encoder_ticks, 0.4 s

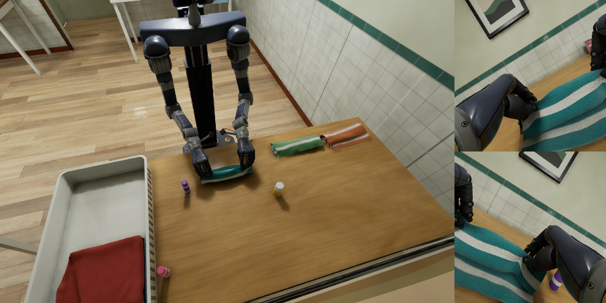R joints -6 10 -7 90 -15 -20 24, 616 -88 871, 66 17 -73, 74 0 67, 2, tips 16 34 124, 22 52 126, 3 51 127, -13 48 122, -27 49 109. L joints 28 15 -51 89 -28 -25 48, 620 81 873, 66 -18 -73, -74 0 -67, 0, tips 17 -37 124, 22 -52 126, 3 -52 127, -13 -47 122, -27 -49 109. Torso joints 555. Base. Camera 1124 -126 1733, -58 15 -80, 26 97 -1
1975,2158,1964,3070,1873,1817,2322,2,16,34,124,22,52,126,3,51,127,-13,48,122,-27,49,109,2367,2223,1465,3062,1730,1767,2592,0,17,-37,124,22,-52,126,3,-52,127,-13,-47,122,-27,-49,109,555,0,0,2048

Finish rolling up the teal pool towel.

1848,2105,2096,3051,1526,1960,2637,0,19,67,109,19,31,116,5,38,120,-13,47,122,-28,49,109,2287,2131,1595,3044,1396,1910,2827,0,19,-68,109,19,-31,117,5,-41,120,-12,-47,122,-27,-49,109,555,0,0,2048
